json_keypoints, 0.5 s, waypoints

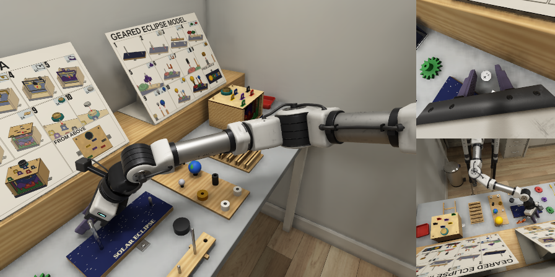R 857 391 772, 47 52 -71, 74 -67 -1, 42. Base. Camera 348 462 1260, 60 -58 -55, -71 -70 -4
{"arm": {"points": [800.2, 328.0, 856.9, 833.6, 411.6, 771.8, 879.4, 370.2, 771.4]}, "base": [0.0, 0.0, 0.000]}

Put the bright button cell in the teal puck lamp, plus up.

{"arm": {"points": [800.5, 327.9, 853.7, 835.0, 410.5, 768.6, 878.6, 371.1, 768.3]}}
